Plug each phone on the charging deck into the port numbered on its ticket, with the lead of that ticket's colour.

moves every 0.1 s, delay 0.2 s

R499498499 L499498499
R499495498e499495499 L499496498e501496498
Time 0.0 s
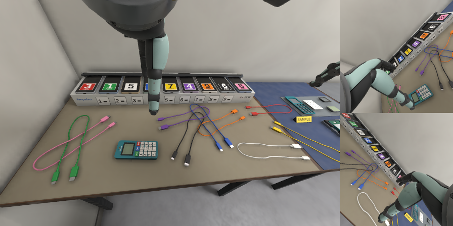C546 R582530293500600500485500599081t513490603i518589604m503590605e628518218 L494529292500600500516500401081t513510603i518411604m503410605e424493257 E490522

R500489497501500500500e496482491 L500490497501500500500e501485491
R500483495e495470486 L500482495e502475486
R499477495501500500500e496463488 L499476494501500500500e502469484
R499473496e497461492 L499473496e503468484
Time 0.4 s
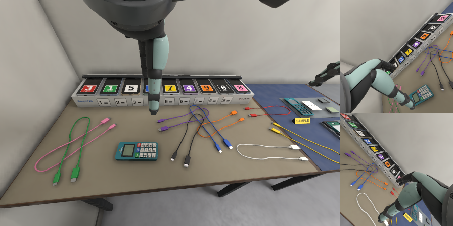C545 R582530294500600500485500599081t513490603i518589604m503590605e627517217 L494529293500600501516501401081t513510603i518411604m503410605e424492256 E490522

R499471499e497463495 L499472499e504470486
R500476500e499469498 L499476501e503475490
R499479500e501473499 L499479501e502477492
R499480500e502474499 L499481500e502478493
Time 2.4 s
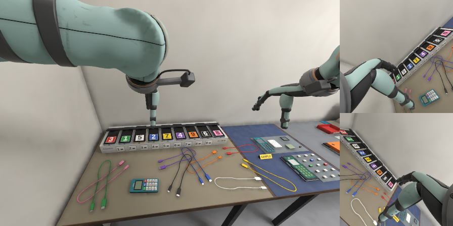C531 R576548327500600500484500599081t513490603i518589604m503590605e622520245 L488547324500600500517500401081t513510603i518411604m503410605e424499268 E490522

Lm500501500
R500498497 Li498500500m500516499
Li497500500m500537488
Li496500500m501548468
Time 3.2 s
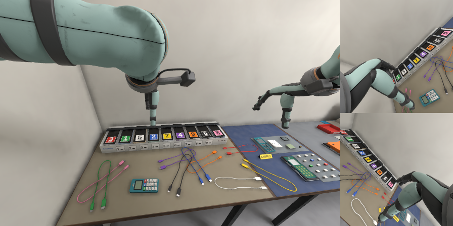C531 R576547326500600500484500599081t513490603i518589604m503590605e622520245 L488546324500600500517500401062t513510603i513411604m505461574e424499268 E490522

Lm500500496
Rm500498500
Ri498500500m500484499
Ri496500500m500463488 Lm500500499
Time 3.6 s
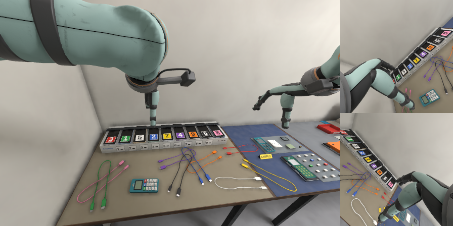C531 R576547326500600500484500599081t513490603i518589604m503590605e622520245 L488546324500600500517500401061t513511603i513411604m505464564e424499268 E490522

Ri496500500m501452468
Ri497500500m502462463
Rm502482471
hold
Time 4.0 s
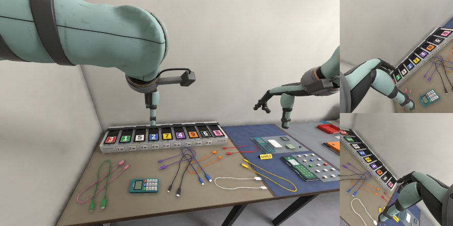C531 R576547326500600500484500599065t513490603i514589604m504546587e622520245 L488546324500600500517500401061t513511603i513411604m505463562e424499268 E490522

Rm500498494
Rm500500496 Li500501500
R498501503501497499500t500506501i499495501 L500500500500504501500t500494501i500506501
R496506511504492498500t500509500i499490498 L502502502499509502500t500491500i500510498
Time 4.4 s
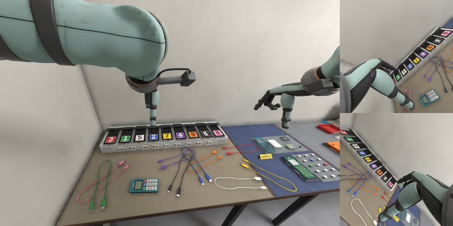C531 R576547326500600500484500599060t513489603i513589604m505536565e622520245 L488546324500600500517500401061t513511603i513411604m505463562e424499268 E490522

R492515522507485497500t500511495i500488494m500500499 L504505507499517503500t500488495i500514490
R487524534511477496500t500513489i500487488e511554543 L506508512499527504500t500487489i500514487
R480532544516473495500t500512487i500489488 L506510517501535506500t500488487i500510489
R471537548521471493500t500511490i500490492 L504511521504539507500t500489490i500510494
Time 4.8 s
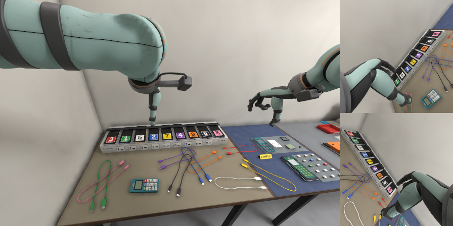C531 R574552335503600508467494594044t513500602i513576601m505537563e625528253 L490548327496600499497499400043t513500602i513426600m505463562e423502271 E490522

R463540545523474493500t501511495i501490497 L500511524508541507500t501489495i501510499
R458541538524480494500t501510498i501490500 L498510527512541508500t501490498i501505500
R448532520523489495500t501505499i501495500e477559527 L495510529517539509500t501495499i501505500
R438518497522499497500t500502500i501495500e473550524 L493509530521537509500t500498500i500504500
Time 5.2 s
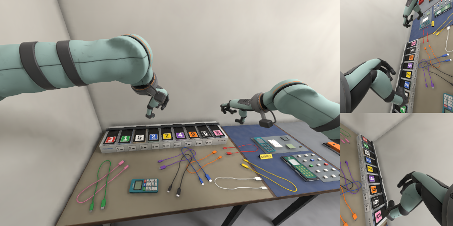C531 R561570355503593538432474569024t513514591i513563592m505537562e624557272 L491554337488599512442502419023t513486591i514438592m505463562e417517279 E490522

R442497481521507504500e472542520 L489508532524534509500
R458477475520513512500i500498500e473538515 L486508534527531511500t500499500
R487479473508512513500t500503500 L484507535530527512500t500497500i500501500
R517497470489507509500t501504500 L483506535532524514500t500500499i500501500
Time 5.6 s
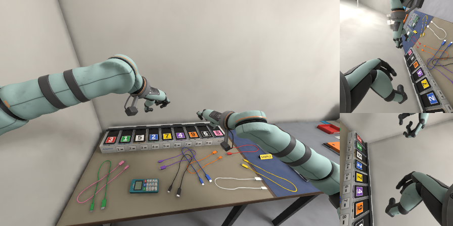C531 R538574355504576564433454559017t514518591i514557592m505537562e613578282 L489558353490587548408510463017t514482591i514442592m505463562e412534284 E490522

R529508473481503505500t500502499i500497499 L482504533535521516500t500495498i501506497m500500499
R495496502503499499500t501507497i502491496m500500498 L501497498501500500500t500498500i500500499m500501500
Rt501512495i503487494m500500497 Lt501496499i501504498m500500499
Rt501513495i502488494 Lt501491498i501507498m500500498
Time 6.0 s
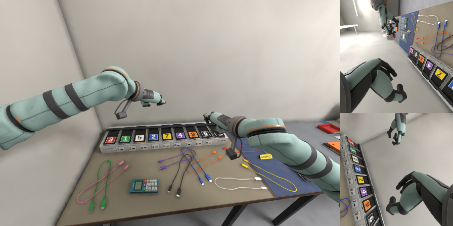C531 R542573345501582558445452569013t514521590i514556591m505537562e616580279 L485559362495572569401507485012t514479590i515445591m505463562e409544285 E490522

R499499500t501511497i501494498m500500497 Lt501487495i502512495m500500497
Rm500500497 Lt501488496m500500497
Rt499491504i497512506m500500502 Lt499507502i498492503m500500502
Rt499487505i498513505m500499503 L499498498t499511504i498488505m500500502
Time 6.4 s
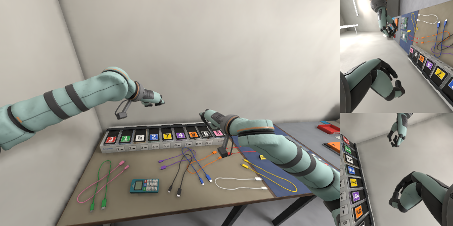C531 R538571349502577564443448564000t515533586i517544586m505537559e612582282 L486560362495572570401507485000t515469587i516453587m505464560e409545285 E490522

Rt499488504i498511504m500500502
Rm500500502 Lm500500502
E501510
E502534
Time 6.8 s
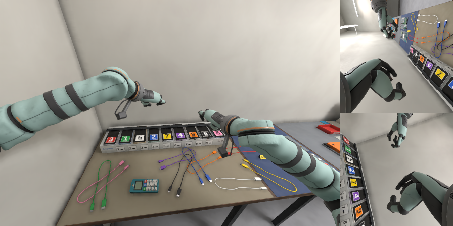C531 R538571349502577564443448564011t514523591i515556591m505536560e612582282 L485559362495572570401507485011t514477590i514444591m505464561e409544285 E490522

E504563
E505582
E505580
E504557
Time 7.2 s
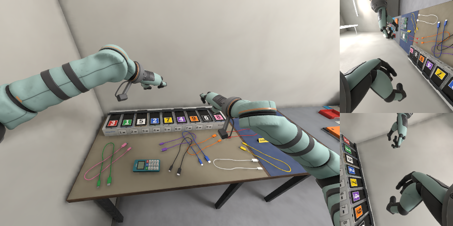C541 R539568350502577564444448564012t514522591i515557592m505536562e613579282 L487556363496572570401507486013t514478590i514443591m505464563e410541287 E491532

hold
hold
hold
hold
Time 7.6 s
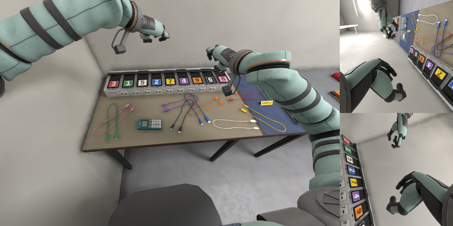C554 R541563352504577564445448565012t514522591i515557592m505536562e613574283 L489551366497572570401507488013t514478590i514443591m505464563e411536291 E491545

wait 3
B502495499
B506485498
B511473497
B516463495
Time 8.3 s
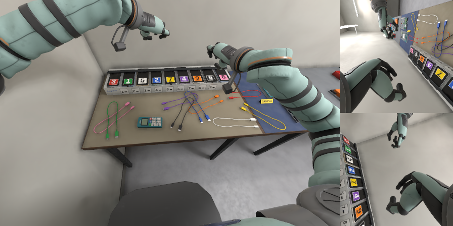C555 R541562352504577564445448565012t514522591i515557592m505536562e614574283 L489551367497572570401508488013t514478590i514443591m505464563e412536292 E491546

B520454494
B522447493
B523443493
B523443493
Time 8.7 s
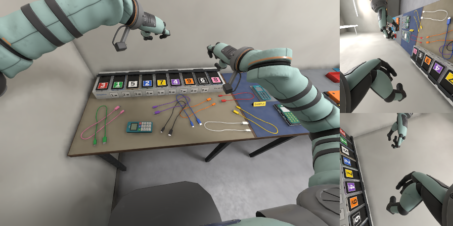C555 R542563352504577564445448565012t514522591i515557592m505536562e615574283 L490551367497572570401508488013t514478590i514443591m505464563e412536292 E491546

B523446493
B521451493
B517458494
B513467496
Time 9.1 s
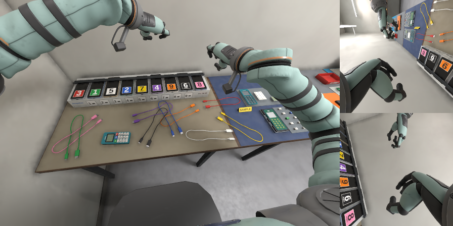C555 R541563352503577564445448565012t514522591i515557592m505536562e613574283 L489551366497572570401507488013t514478590i514443591m505464563e410536291 E491546

B509478497
hold
hold
hold
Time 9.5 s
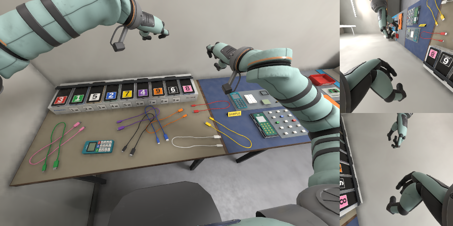C555 R540563351503577564445448565012t514522591i515557592m505536562e612574282 L488551366496572570401507488013t514478590i514443591m505464563e408536290 E491546

hold
hold
hold
hold
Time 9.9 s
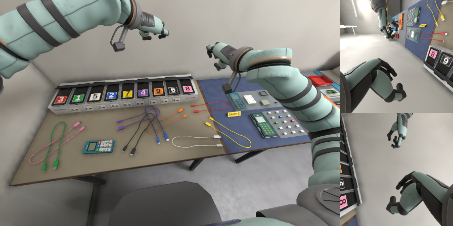C555 R541562352504576564445448565012t514522591i515557592m505536562e615574284 L489551366497572570401508488013t514478590i514443591m505464563e412536292 E491546

R499498498
hold
hold
R497505499498500500500
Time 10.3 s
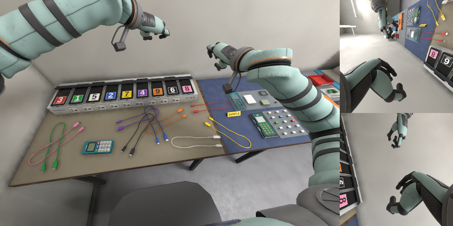C555 R541563352504577564445448565012t514522591i515557592m505536562e613574283 L489551366497572570401507488013t514478590i514443591m505464563e410536291 E491546

R495513500495501500500
R491523501492501500500
R487533502489501500500
R483542502485501499500
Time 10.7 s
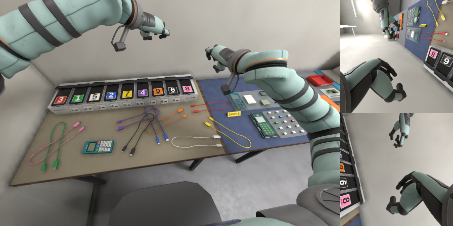C555 R540566352504579561445450567012t514522591i515557592m505536562e613575284 L489551366497572570401507488013t514478590i514443591m505464563e411536292 E491546

R481549502483501499500
R480552502482500499500
R480552502481500499500
R481550502482500498500
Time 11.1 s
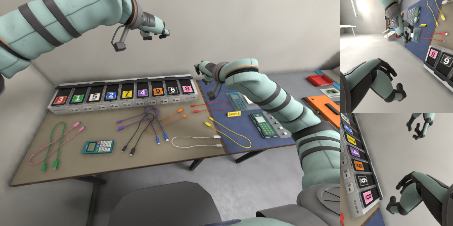C555 R534585353505590543446466577012t514522591i515557592m505536562e606581287 L489551366497572570401507488013t514478590i514443591m505464563e411536292 E491546

R482549502483499498500
R485545502486498498500
R489540501490499499500
R493535500494500500500
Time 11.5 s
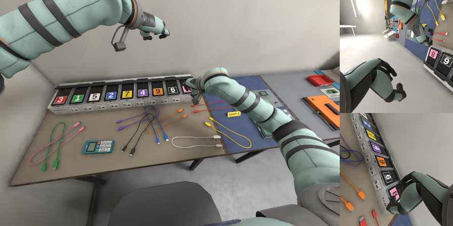C555 R526609354507598517445490583012t514522591i515557592m505536562e597587291 L489551366497572570401507488013t514478590i514443591m505464563e411536291 E491546

R497529499497500500500
R499523499
R500518499
R500512499
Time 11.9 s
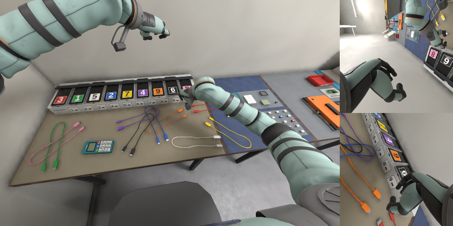C555 R522625354508599506444500583012t514522591i515557592m505536562e592592290 L489551366497572570401507488013t514478590i514443591m505464563e411536291 E491546

R499507499
R499503499
hold
hold
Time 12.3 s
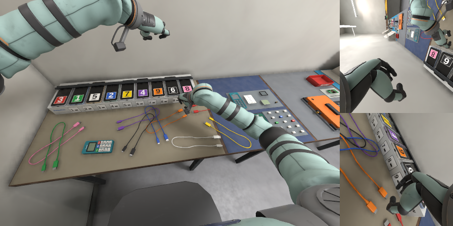C555 R522632354508599506444500583012t514522591i515557592m505536562e591595288 L489551366497572570401507488013t514478590i514443591m505464563e411536291 E491546

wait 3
R500497498
R500496498
hold
hold
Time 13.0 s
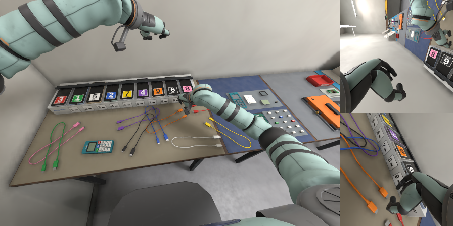C555 R522632354508599506444500583012t514522591i515557592m505536562e591595288 L489551366497572570401507488013t514478590i514443591m505464563e411536291 E491546

hold
R498502499
R495507498500502499500
R493512498500503500500
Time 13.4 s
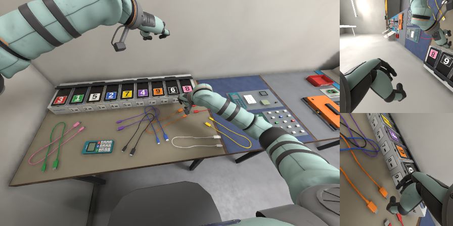C555 R522632354508599506445500583012t514522591i515557592m505536562e591595288 L489551366497572570401507488013t514478590i514443591m505464563e411536291 E491546

R492515499500504500500
R494515499
R497512499
R498510498
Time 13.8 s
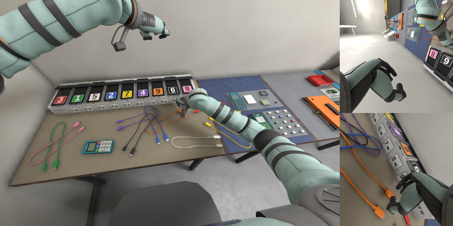C555 R519638354509599505448500586012t514522591i515557592m505536562e588598288 L489551366497572570401507488013t514478590i514443591m505464563e411536291 E491546

R500508499
R500506499
R500503499500501500500
R500503499
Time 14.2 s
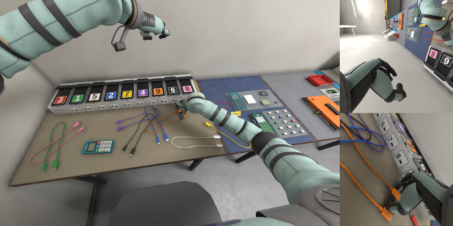C555 R519643354509599505448500586012t514521591i515557592m505536562e586600286 L489551366497572570401507488013t514478590i514443591m505464563e411536291 E491546

hold
hold
Rt501499500
Rt501499500i499502501
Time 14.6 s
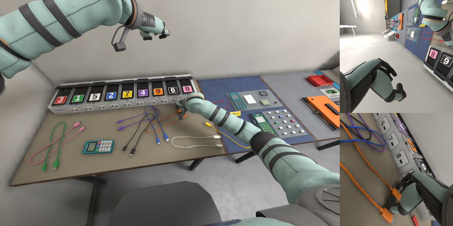C555 R519643354509599505449501586011t513522590i515556591m505536562e586600287 L489551367497572570401507488013t514478590i514443591m505464563e411536292 E491546

Rt501502500i500499501 Lt500503500i499497500
Rt501504500i500496501 Li499496500
Lt500503500
Rt500504500
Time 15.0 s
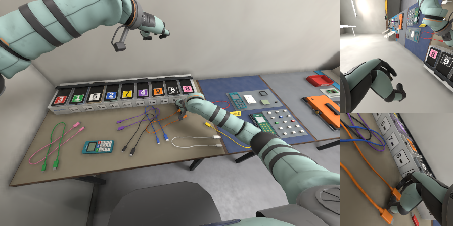C555 R519643354509599505449500586011t514523590i514556591m505536562e586601287 L489551366497572570401507488014t514480590i514442591m505464563e411536292 E491546

Ri500496501
Ri500496501
Rt500497500
Rt500497500i500500501
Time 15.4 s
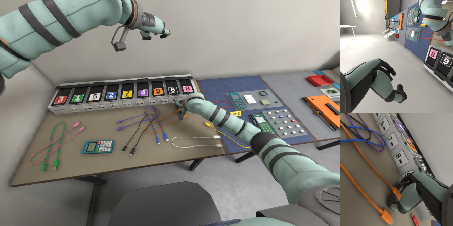C555 R519643354509599505449500586006t514527590i515554591m505536562e586601286 L489551366497572570401507488018t514482590i514439592m505464563e411536291 E491546

Rt500501499i500497499
Rt501506498i501494498m500500498
Rt501508497i501492497m500500497
hold
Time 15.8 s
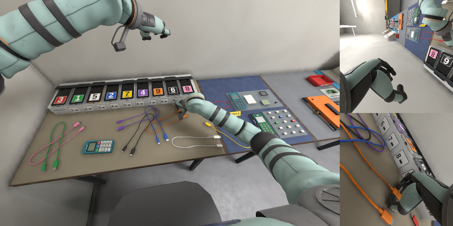C555 R519643354509599505449500586007t514526590i515554591m505536562e586601286 L489551366497572570401507488018t514482590i514439592m505464563e411536292 E491546

Rm500500497
R501499498m500500497
R501497498
R501493498i501493498m500500497
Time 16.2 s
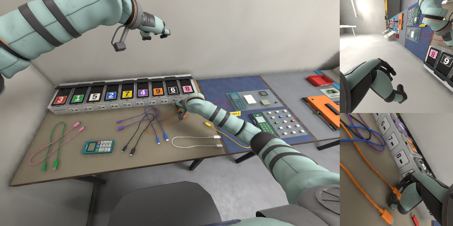C555 R519643354509599505449500586004t515528590i515553590m505536558e586601286 L489551366497572570401507488018t514482590i514439592m505464563e411536292 E491546

R500487499 L500499498
R499479499 L501504494
R500473499t500507497i501493497m500501498 L501510489
R500467499500499500500 L503519481500500501500
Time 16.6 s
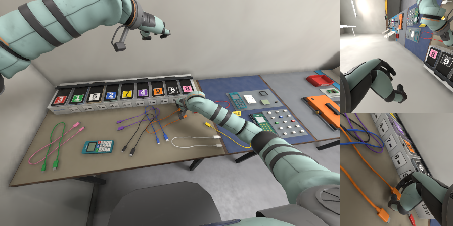C555 R519640353509599505449500586004t515527590i515552591m505536555e586600287 L489551366497572570401507488018t514482590i514439592m505464563e411536291 E491546

R499464499500497500500 L504529474
R499469497500491500500 L506536468501500502500
R500477496500485500500 L507542464
R499489495500478500500 L509545464500500502500
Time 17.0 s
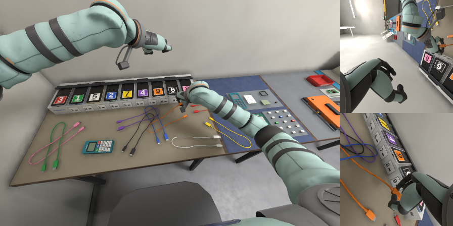C555 R519626353509599506446500584005t514527590i515552591m505537554e588595290 L491562357496571570401506488018t514482590i514439592m505464563e407540290 E491546

R499498494500472500500 L511545467
R499504494500469500500 L515547474500499502500
R499507493500467501500 L518549481
R500507493500466501500e498499502 L521550487500500502500
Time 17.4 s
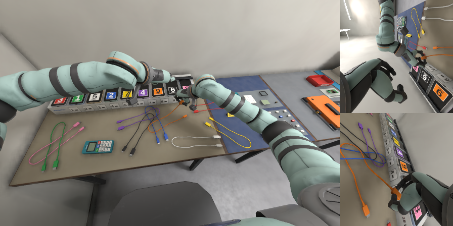C555 R518623351507599509419500559005t514527590i515552591m505537553e592590292 L495582343494570571401504487018t514482590i514439592m505464563e404551289 E491546

R499507494500467500500e492501504 L523550491
R497507496500470500500 L522549495501500501500
R496508498500473500500 L520547498501500501500
R494509503500480500500 L515541504500500501500
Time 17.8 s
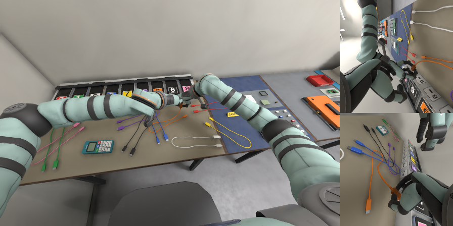C555 R518627349501599510401500514005t514527590i515552591m505537553e592589292 L504605338492570571401501487018t514482590i514439592m505464563e412568290 E491546

R492510508500487500500 L510534511500500501500
R491509511500493499500 L505526515
R491507512 L502519516
R493505509 L500512513
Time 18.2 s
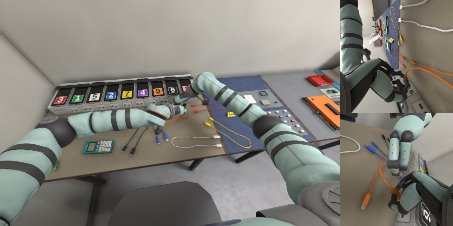C555 R515632352498600510401499487005t514527590i515552591m505537553e585589296 L511622341490570571401500487018t514482590i514439592m505464563e421581288 E491546

R495503505 L500506508
R498501501501500500500 L500502503
hold
R500498499
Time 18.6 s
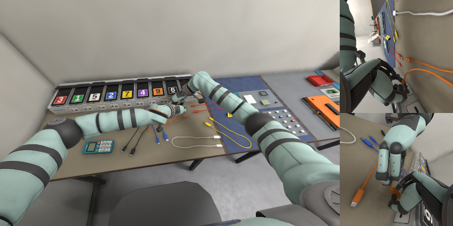C555 R512634356498600510401500486005t514527590i515552591m505537553e579589299 L511628346490570571401500487018t514482590i514439592m505464563e425583288 E491546

L499498499
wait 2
L499497499
L499496498
hold
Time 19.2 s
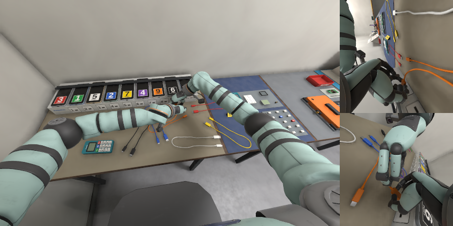C555 R512634356498599510401500486005t514527590i515552591m505537553e579589299 L511628347490570571401500487018t514482590i514439592m505464563e425583288 E491546

hold
L500499499
hold
R501500502
R504502507499501499500
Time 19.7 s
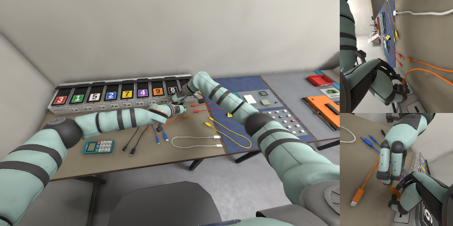C555 R512634356498599510401500486005t514527590i515552591m505537553e579589299 L511627346490570571401500487018t514482590i514439592m505464563e425582288 E491546

R506504510
R507504512499500499500 L500499500
R505503510499500499500 L501500502
R502502506 L501501504
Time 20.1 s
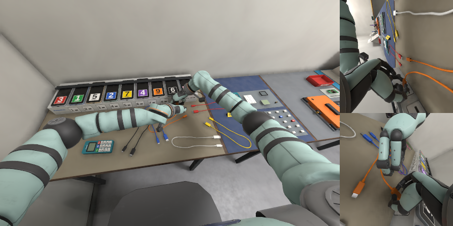C555 R515636359499600509401500487005t514527590i515552591m505537553e577589300 L511627347490570571401500487018t514482590i514439592m505464563e425582288 E491546

R499502503 L502501505
R499501502 L503501505
R500499501500496499500 L502502506
R499499500500489499500 L502502506
